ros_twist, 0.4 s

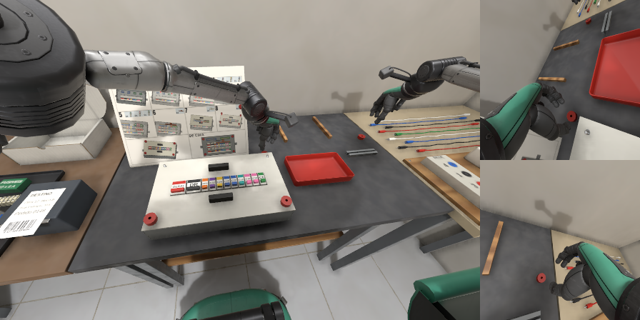R 606 -626 110, 0 1 -100, 86 -51 0, 40, tips 15 19 124, 24 75 125, 6 74 125, -10 40 66, -21 39 59. L 559 -181 64, 0 0 -100, -70 71 0, 40, tips 15 -19 124, 23 -74 125, 6 -74 125, -10 -40 66, -22 -39 59. Base. Head -9 38. Camera 144 -14 427, 69 -12 -72, -15 -99 2

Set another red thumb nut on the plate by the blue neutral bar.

right_twist: {linear: {x: 0.000, y: 0.000, z: 0.000}, angular: {x: 0.00, y: 0.00, z: 0.00}}
right_gripper: {position: 0.040}
right_thumb: {thumb_x: 0.000, thumb_y: 0.000, thumb_z: 0.000}
right_index: {index_x: 0.000, index_y: 0.000, index_z: 0.000}
right_middle: {middle_x: 0.000, middle_y: 0.000, middle_z: 0.000}
right_ring: {ring_x: 0.000, ring_y: 0.000, ring_z: 0.000}
right_little: {little_x: 0.000, little_y: 0.000, little_z: 0.000}
left_twist: {linear: {x: 0.001, y: -0.002, z: -0.101}, angular: {x: 0.00, y: -0.01, z: 0.00}}
left_gripper: {position: 0.037}
left_thumb: {thumb_x: 0.000, thumb_y: -0.008, thumb_z: 0.000}
left_index: {index_x: 0.000, index_y: 0.006, index_z: 0.000}
left_middle: {middle_x: 0.000, middle_y: 0.005, middle_z: 0.000}
left_ring: {ring_x: 0.000, ring_y: 0.000, ring_z: 0.000}
left_little: {little_x: 0.000, little_y: 0.000, little_z: 0.000}
cmd_vel: {linear: {x: 0.000, y: 0.000}, angular: {z: 0.000}}
head: {pan: 0.00, tilt: 0.00}
